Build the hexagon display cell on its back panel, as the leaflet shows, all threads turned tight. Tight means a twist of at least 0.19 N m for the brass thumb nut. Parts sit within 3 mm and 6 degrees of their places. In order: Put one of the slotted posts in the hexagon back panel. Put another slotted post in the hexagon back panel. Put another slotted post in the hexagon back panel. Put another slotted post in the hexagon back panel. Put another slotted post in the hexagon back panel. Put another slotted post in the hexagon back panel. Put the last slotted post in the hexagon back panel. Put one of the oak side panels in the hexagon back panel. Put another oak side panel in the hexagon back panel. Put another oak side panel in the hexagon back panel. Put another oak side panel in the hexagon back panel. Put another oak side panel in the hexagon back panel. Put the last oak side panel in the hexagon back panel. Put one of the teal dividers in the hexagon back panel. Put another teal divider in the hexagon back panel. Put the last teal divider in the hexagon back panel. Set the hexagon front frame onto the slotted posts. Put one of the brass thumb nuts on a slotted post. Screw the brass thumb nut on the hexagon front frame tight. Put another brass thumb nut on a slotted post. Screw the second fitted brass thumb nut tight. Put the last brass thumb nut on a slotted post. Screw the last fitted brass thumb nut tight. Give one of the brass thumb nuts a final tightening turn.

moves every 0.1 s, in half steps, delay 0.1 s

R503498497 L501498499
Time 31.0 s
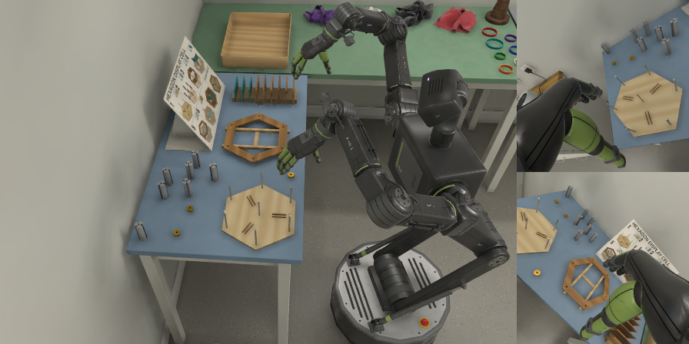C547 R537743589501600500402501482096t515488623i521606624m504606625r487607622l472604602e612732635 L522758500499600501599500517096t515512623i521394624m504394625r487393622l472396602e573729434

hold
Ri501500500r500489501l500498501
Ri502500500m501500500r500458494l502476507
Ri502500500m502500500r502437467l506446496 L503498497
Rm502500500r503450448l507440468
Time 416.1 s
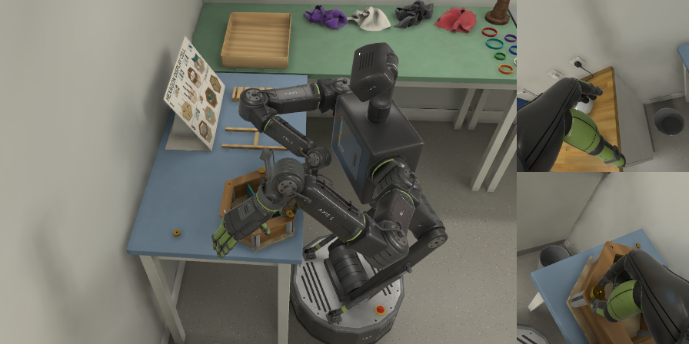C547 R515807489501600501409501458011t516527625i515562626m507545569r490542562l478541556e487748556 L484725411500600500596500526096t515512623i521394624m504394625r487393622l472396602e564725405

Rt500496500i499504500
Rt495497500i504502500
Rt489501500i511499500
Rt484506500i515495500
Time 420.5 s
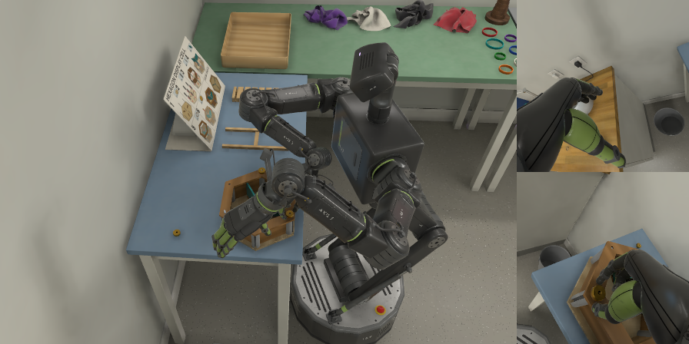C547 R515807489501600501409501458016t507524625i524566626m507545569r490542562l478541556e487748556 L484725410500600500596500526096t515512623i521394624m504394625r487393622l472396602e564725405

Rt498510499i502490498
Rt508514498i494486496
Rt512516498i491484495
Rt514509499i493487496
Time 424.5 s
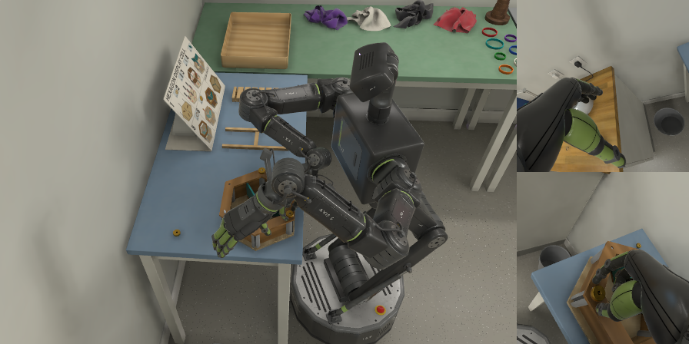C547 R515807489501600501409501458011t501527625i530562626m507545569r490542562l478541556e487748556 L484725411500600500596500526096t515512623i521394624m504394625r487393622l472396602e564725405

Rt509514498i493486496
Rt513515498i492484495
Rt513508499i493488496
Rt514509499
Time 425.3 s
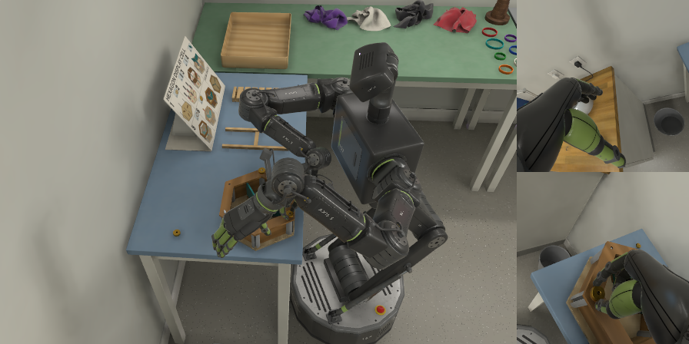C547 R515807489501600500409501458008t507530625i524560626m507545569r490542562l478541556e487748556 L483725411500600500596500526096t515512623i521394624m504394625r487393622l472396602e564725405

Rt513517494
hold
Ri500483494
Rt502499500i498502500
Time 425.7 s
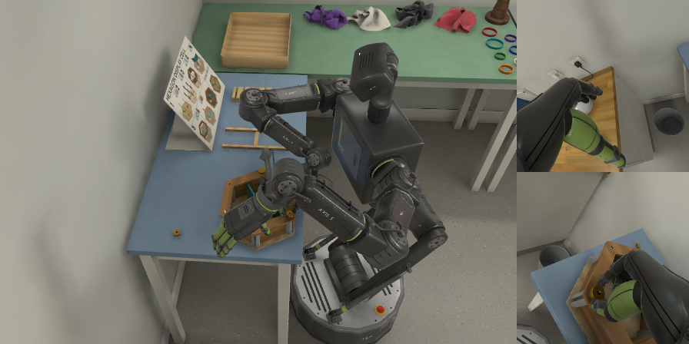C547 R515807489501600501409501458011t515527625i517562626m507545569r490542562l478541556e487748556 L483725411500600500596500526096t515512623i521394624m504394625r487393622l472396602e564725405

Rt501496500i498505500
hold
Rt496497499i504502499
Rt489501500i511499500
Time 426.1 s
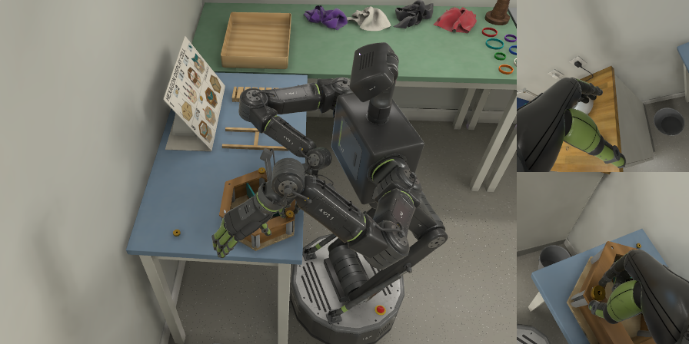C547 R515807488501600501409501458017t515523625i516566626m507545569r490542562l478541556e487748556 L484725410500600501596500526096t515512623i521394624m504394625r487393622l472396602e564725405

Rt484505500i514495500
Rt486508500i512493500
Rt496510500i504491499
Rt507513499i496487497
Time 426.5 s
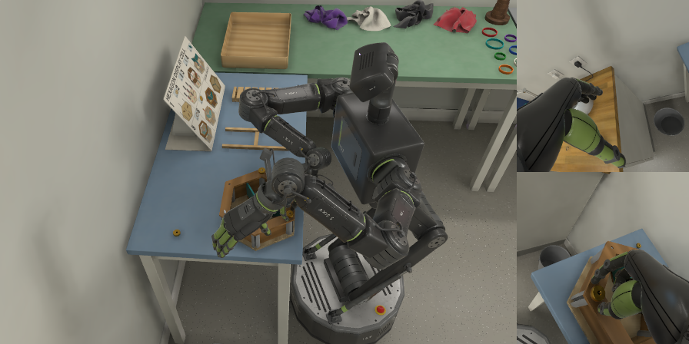C547 R515807489501600500409501458009t499529625i531561626m507545569r490542562l478541556e487748556 L484725411500600500596500526096t515512623i521394624m504394625r487393622l472396602e564725405

Rt512516498i491484495
Rt514510499i492487496
Ri493488495
Rt514510498
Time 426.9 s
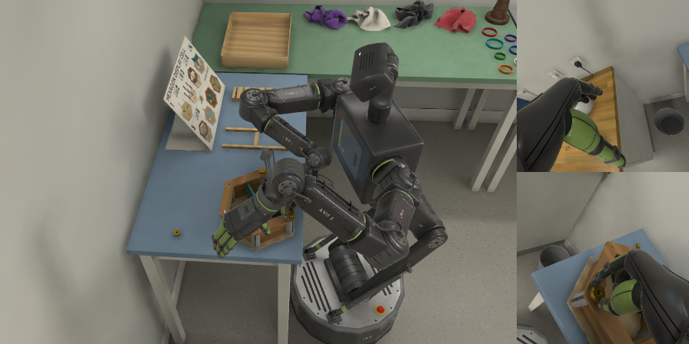C547 R515807488501600500409501458004t503532625i527558626m507545569r490542562l478541556e487748556 L484725411500600500596500526096t515512623i521394624m504394625r487393622l472396602e564725405

Rt514512497i494487494
Rt514513496i493487494
Rt514514495i493486493
Rt513516494
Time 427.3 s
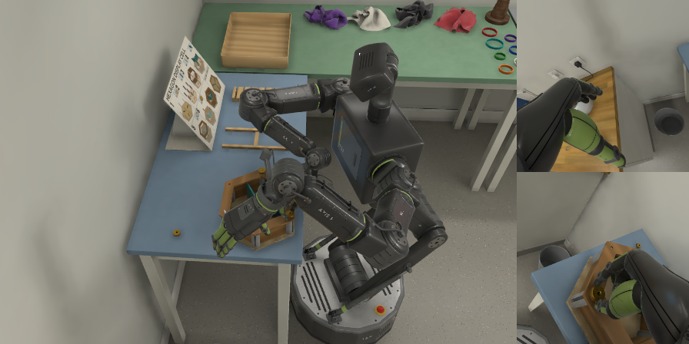C547 R515807489501600500409501458010t509528625i521561626m507545569r490542562l478541556e487748556 L484725411500600500596500526096t515512623i521394624m504394625r487393622l472396602e564725405

Rt511518494i497484494
Rt510519494
Rt504500500i498501500
Rt501497500i499503500
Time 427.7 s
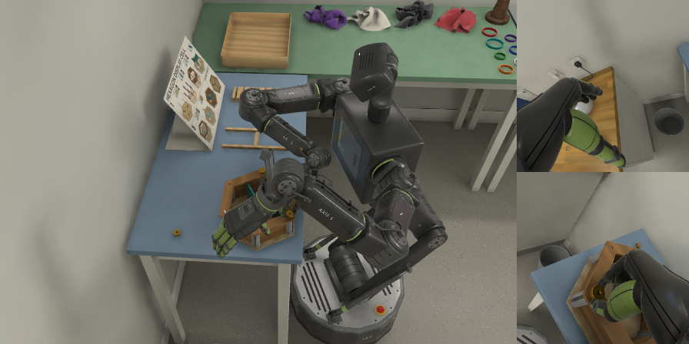C547 R515807489501600501409501458011t517527625i516562626m507545569r490542562l478541556e487748556 L483725411500600500596500526096t515512623i521394624m504394625r487393622l472396602e564725405

Rt500496500i499504500
R501498501t497497500i501503500
Rt491499500i508500500
Rt485504500i513496500
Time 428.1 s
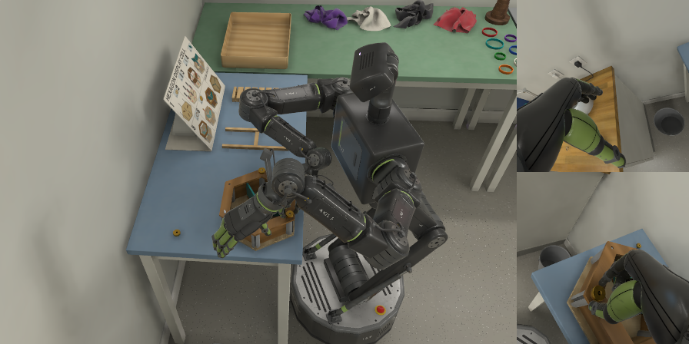C547 R515807488501600500409501458017t513523625i518567626m507545569r490542562l478541556e487748556 L484725410500600501596500526096t515512623i521394624m504394625r487393622l472396602e564725405

Rt485507500i514493500
Rt492509499i508492499
Rt503512499i499489498
Rt511515498i493485495
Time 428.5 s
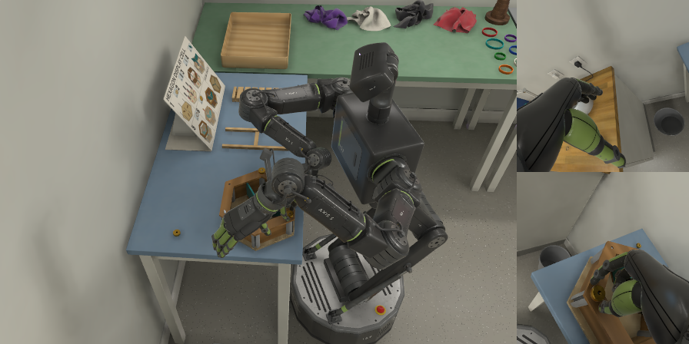C547 R515807489501600500409501458006t499531625i531559625m507545569r490542562l478541556e487748556 L484725411500600500596500526096t515512623i521394624m504394625r487393622l472396602e564725405

Rt512515498i491484495
Rt514509499i493488496
Ri493488495
Rt514511498i493488494
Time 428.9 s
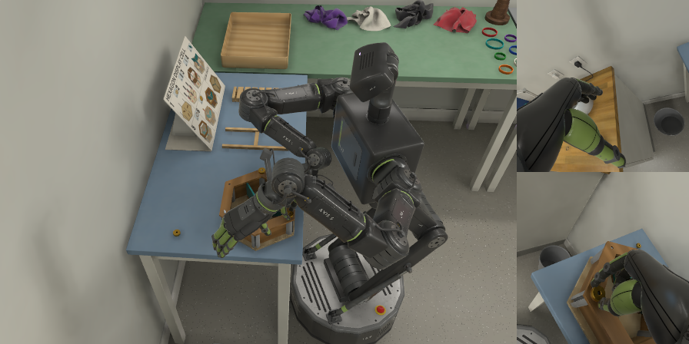C547 R515807488501600500409501458003t503533625i528557626m507545569r490542562l478541556e487748556 L484725411500600500596500526096t515512623i521394624m504394625r487393622l472396602e564725405

Rt514512496
Rt514514495i493486493
Rt513515495
Rt512517495i495484494
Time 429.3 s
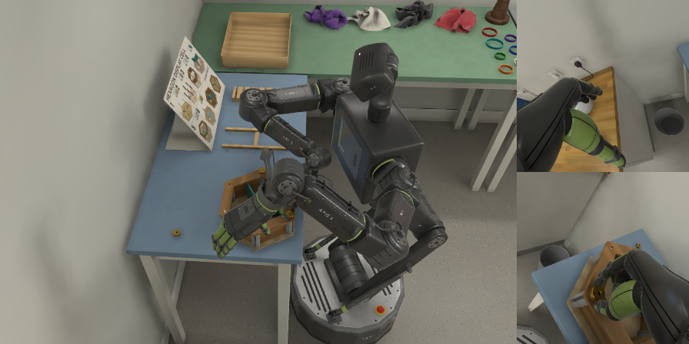C547 R515807488501600500409501458010t509528625i521561626m507545569r490542562l478541556e487748556 L484725411500600500596500526096t515512623i521394624m504394625r487393622l472396602e564725405

Rt510518494
R503498503t509519494
Rt502498500i500502500
Rt501495500i500504500
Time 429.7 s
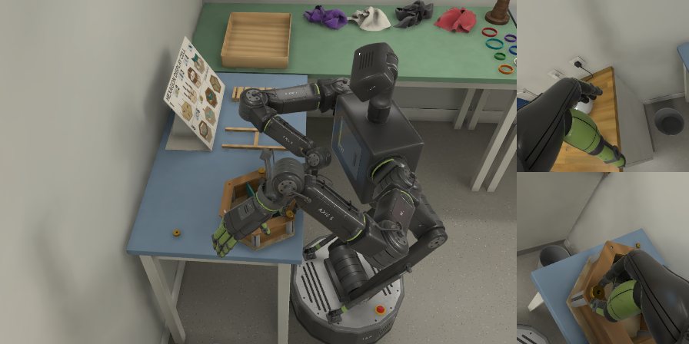C547 R515807489501600501409501458011t517527625i515563626m507545569r490542562l478541556e487748556 L484725411500600500596500526096t515512623i521394624m504394625r487393622l472396602e564725405

Rt499496500
Rt493498500i505502500
Rt487502500i512498500
Rt484506500i515494500
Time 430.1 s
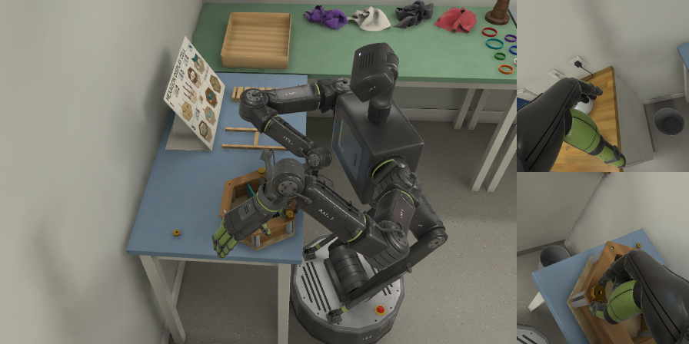C547 R515807488501600501409501458017t512523625i518566626m507545569r490542562l478541556e487748556 L484725410500600501596500526096t515512623i521394624m504394625r487393622l472396602e564725405

Rt489508499i511492499
Rt498510499i502491498
Rt508514499i494487497
Rt512516498i491484495
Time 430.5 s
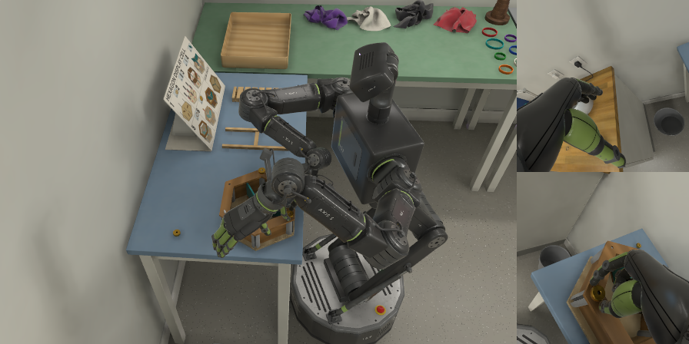C547 R515807489501600500409501458003t501533624i530557625m507545569r490542562l478541556e487748556 L484725411500600500596500526096t515512623i521394624m504394625r487393622l472396602e564725405

Rt514510499i493488496
Ri493488495
Rt514510498
Rt514512497i493487494
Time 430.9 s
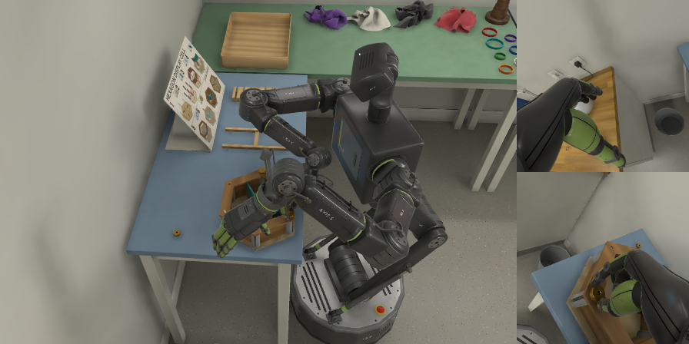C547 R515807489501600500409501458005t505531625i527558626m507545569r490542562l478541556e487748556 L484725411500600500596500526096t515512623i521394624m504394625r487393622l472396602e564725405

Rt514513496
Rt514515495i494486493
Ri495485493
Rt511517494i495484493
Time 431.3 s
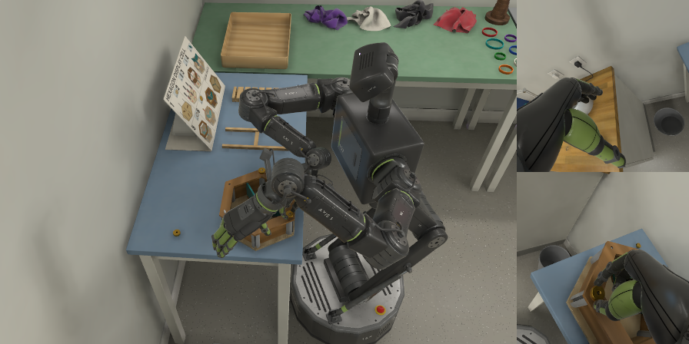C547 R515807489501600501409501458010t510528625i522561626m507545569r490542562l478541556e487748556 L483725411500600500596500526096t515512623i521394624m504394625r487393622l472396602e564725405

Rt510518494i498483494
Rt504499499i497501500
Rt502497500i499504500
Rt501496500i499504500
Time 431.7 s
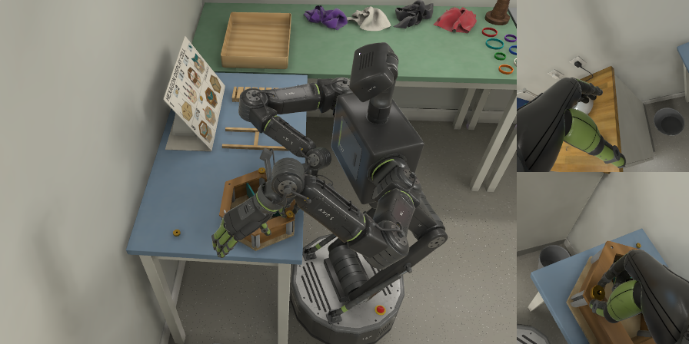C547 R515807489501600500409501458013t516526625i516564626m507545569r490542562l478541556e487748556 L484725411500600500596500526096t515512623i521394624m504394625r487393622l472396602e564725405

Rt496497500i503503500
Rt489500500i509500500
Rt485505500i514495500
Rt486508500i513492500
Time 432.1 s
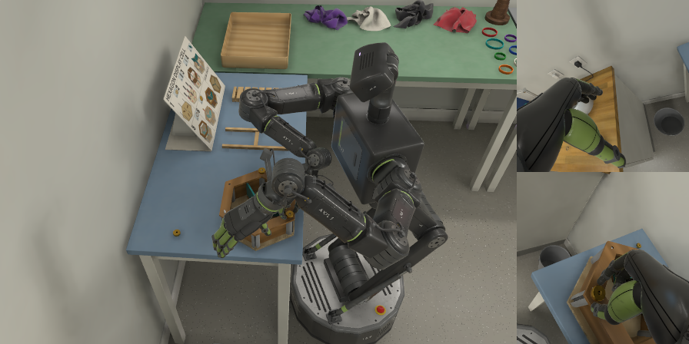C547 R515807489501600501409501458015t506525625i524565626m507545569r490542562l478541556e487748556 L484725411500600500596500526096t515512623i521394624m504394625r487393622l472396602e564725405

Rt494509500i506491499
Rt504512499i497488497
Rt512515498i492485495
Rt515510499i492487496
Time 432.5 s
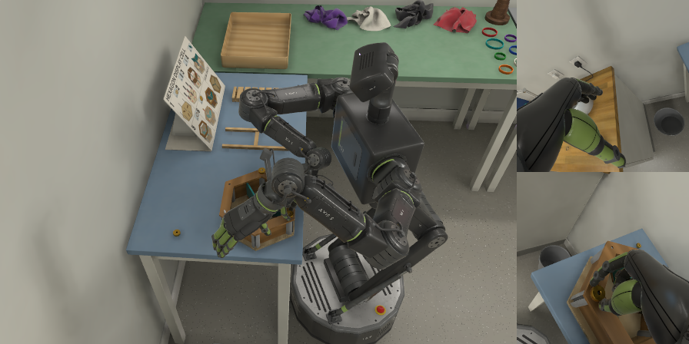C547 R515807489501600501409501458002t501534625i530556625m507545569r490542562l478541556e487748556 L484725411500600500596500526096t515512623i521394624m504394625r487393622l472396602e564725405

hold
Ri493488495
Rt513512497i493487494
Rt513513496i492487493
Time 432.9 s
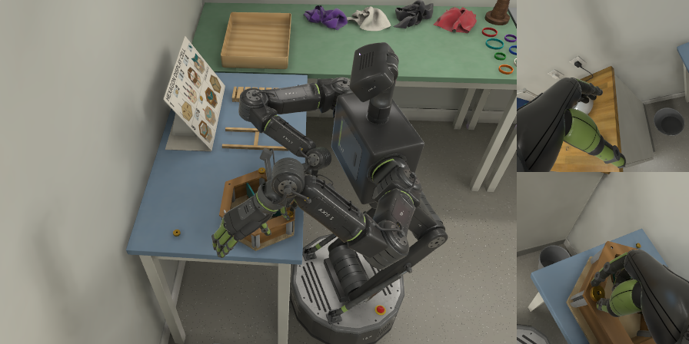C547 R515807489501600500409501458006t505531625i527558626m507545569r490542562l478541556e487748556 L483725411500600500596500526096t515512623i521394624m504394625r487393622l472396602e564725405

Rt514514495
Rt513516495i494485494
Rt511518494
hold
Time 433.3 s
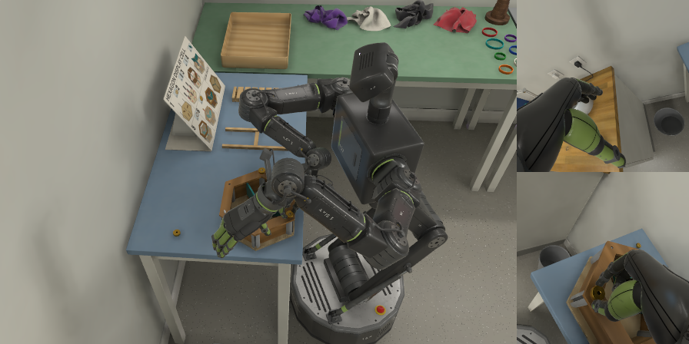C547 R515807489501600501409501458011t513528625i518562626m507545569r490542562l478541556e487748556 L483725411500600500596500526096t515512623i521394624m504394625r487393622l472396602e564725405

Rt503500499i498500500
Rt501498500i498502500
Rt501496500i499504500
Rt499497499i501503499
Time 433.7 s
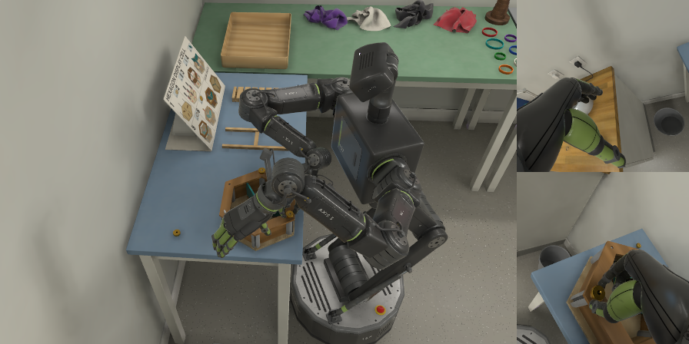C547 R515807489501600500409501458014t516526625i515564626m507545569r490542562l478541556e487748556 L484725411500600500596500526096t515512623i521394624m504394625r487393622l472396602e564725405

Rt493498499i507501499
Rt486503500i512497500
R500500503t484507500i514494500
Rt490509500i509492500
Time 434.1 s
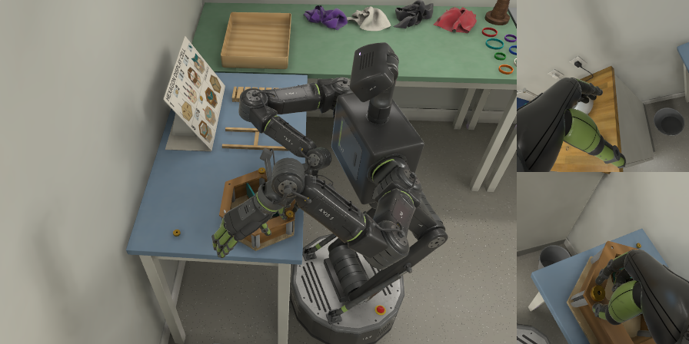C547 R515807489501600500409501458015t506525625i525565626m507545569r490542562l478541556e487748556 L484725411500600500596500526096t515512623i521394624m504394625r487393622l472396602e564725405

Rt500511500i500490499
Rt509514499i493486496
Rt513515498i492484494
Rt514510499i493488495
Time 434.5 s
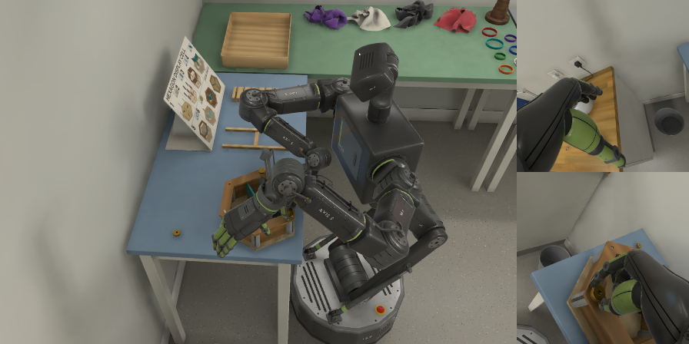C547 R515807489501600500409501458002t501534625i529557625m507545569r490542562l478541556e487748556 L484725411500600500596500526096t515512623i521394624m504394625r487393622l472396602e564725405

Rt514509498
Rt514510498i492488495
Rt514512497i493487494
R503498503t514514496
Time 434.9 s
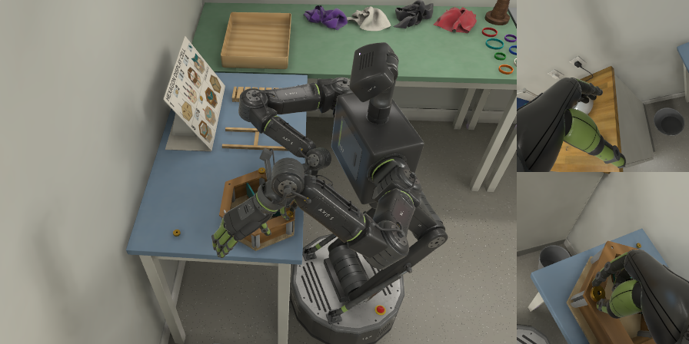C547 R515807489501600500409501458006t505530625i525559626m507545569r490542562l478541556e487748556 L483725411500600500596500526096t515512623i521394624m504394625r487393622l472396602e564725405

Rt514516495i495486494
Rt513517494i496484493
Ri496483494
Ri499483494
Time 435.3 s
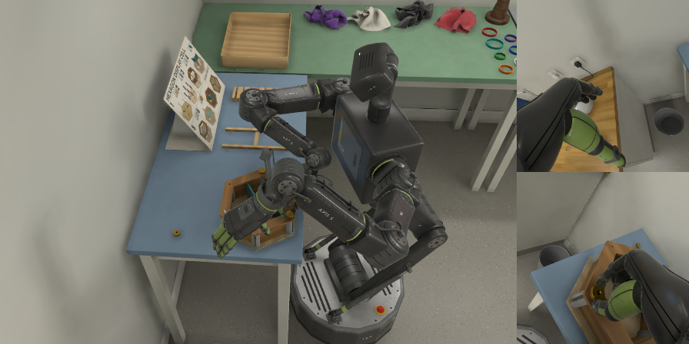C547 R515807489501600501409501458011t513528625i518562626m507545569r490542562l478541556e487748556 L483725411500600500596500526096t515512623i521394624m504394625r487393622l472396602e564725405

Rt503499500i498501500
Rt501496500i499504500
Rt500496500i499504500
Rt495497499i504502499
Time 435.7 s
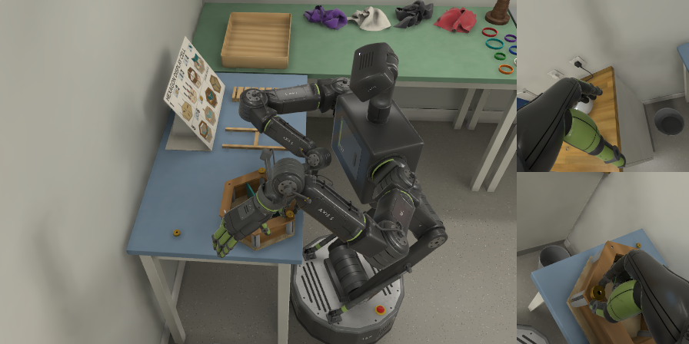C547 R515807489501600500409501458015t516525625i515565626m507545569r490542562l478541556e487748556 L484725411500600500596500526096t515512623i521394624m504394625r487393622l472396602e564725405

Rt489501500i511499500
Rt485506500i515495500
Rt487508500i512493500
Rt496510500i504491499
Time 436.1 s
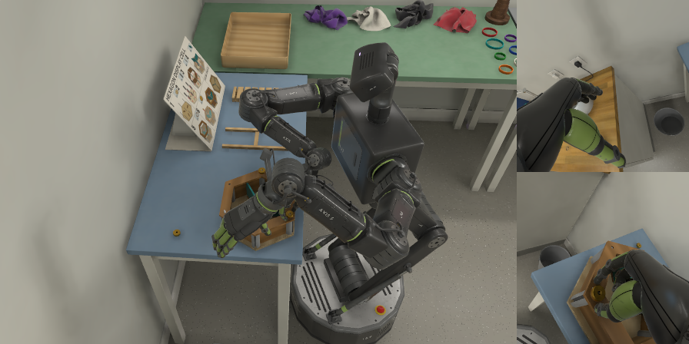C547 R515807489501600500409501458013t503526625i528563626m507545569r490542562l478541556e487748556 L484725411500600500596500526096t515512623i521394624m504394625r487393622l472396602e564725405

Rt506513499i495487497
Rt512516498i491484495
Rt514510499i492487496
Rt514509499i493488495
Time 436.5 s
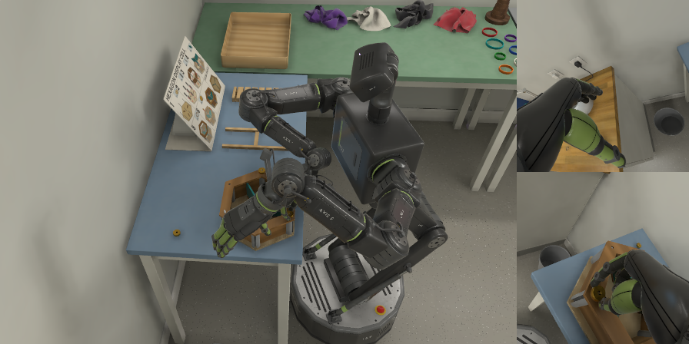C547 R515807488501600500409501458002t501534625i528557626m507545569r490542562l478541556e487748556 L484725411500600500596500526096t515512623i521394624m504394625r487393622l472396602e564725405

Rt514510498
Rt514512497i494487494
Rt513513496
Rt513515495i494486493
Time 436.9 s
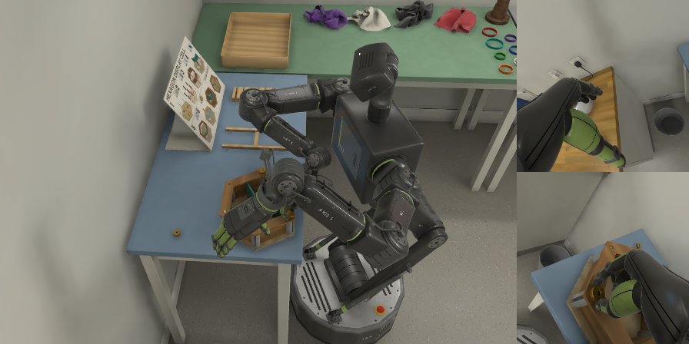C547 R515807489501600500409501458007t507530625i525560626m507545569r490542562l478541556e487748556 L483725411500600500596500526096t515512623i521394624m504394625r487393622l472396602e564725405

Rt513516494i495485493
hold
Rt510518494i499483494
Rt503500500i497501500
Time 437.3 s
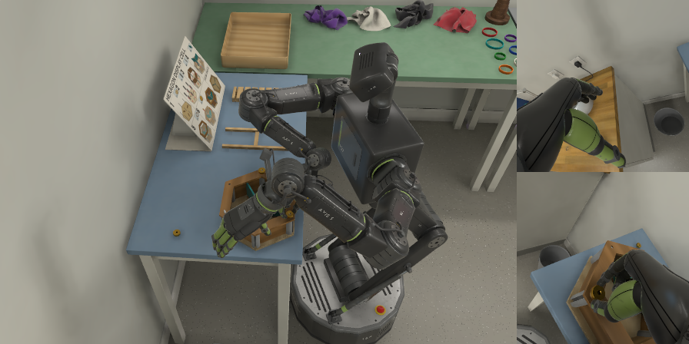C547 R515807489501600501409501458011t515527625i517562626m507545569r490542562l478541556e487748556 L483725411500600500596500526096t515512623i521394624m504394625r487393622l472396602e564725405

Rt502497500i497503500
Rt501496500i498505500
Rt498497500i502503500
Rt491499500i508500500
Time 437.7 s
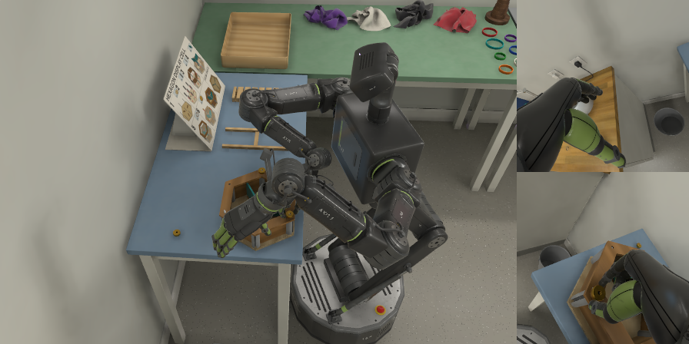C547 R515807488501600500409501458016t516524625i515566626m507545569r490542562l478541556e487748556 L484725410500600501596500526096t515512623i521394624m504394625r487393622l472396602e564725405

Rt485504500i513496500
Rt485508500i514493500
Rt492509499i508492499
Rt503512499i499489498
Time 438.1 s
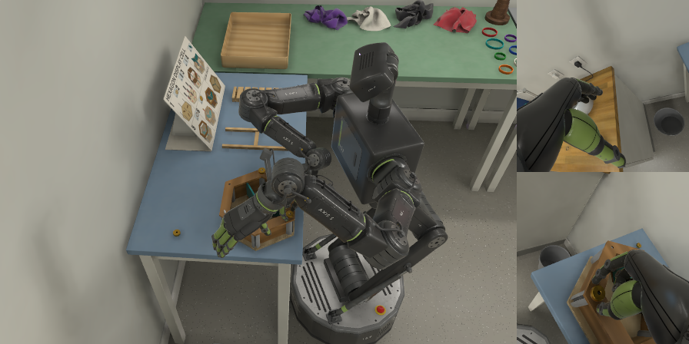C547 R515807489501600500409501458010t500528625i530562626m507545569r490542562l478541556e487748556 L484725411500600500596500526096t515512623i521394624m504394625r487393622l472396602e564725405

Rt511515498i492485495
Rt512515498i491484495
Rt514509499i493488496
Rt514510498i493488495
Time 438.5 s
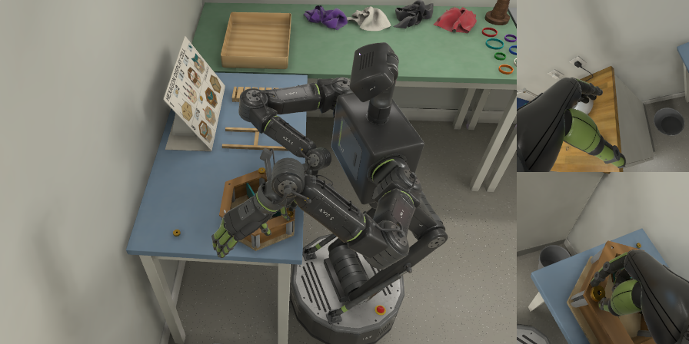C547 R515807489501600500409501458002t502533625i528557626m507545569r490542562l478541556e487748556 L484725411500600500596500526096t515512623i521394624m504394625r487393622l472396602e564725405

Rt514511497
Rt514512496i493487493
Rt514514496
Rt513515495i494485493
